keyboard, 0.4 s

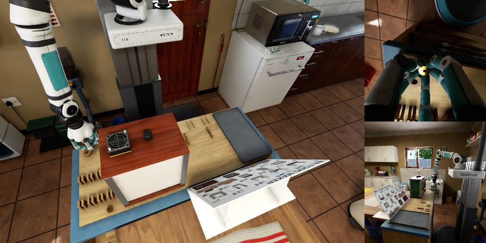R -412 724 458, 0 100 0, 94 0 -35, 18, tips 0 -17 146, 14 -5 146, 10 13 147, -10 15 147, -17 -6 147. Base. Camera 757, 3 76 65, 100 -4 0

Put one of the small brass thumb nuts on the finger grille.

> d16 r67 s24 q14 x14 thumb 0 -1 0 little 1 0 0
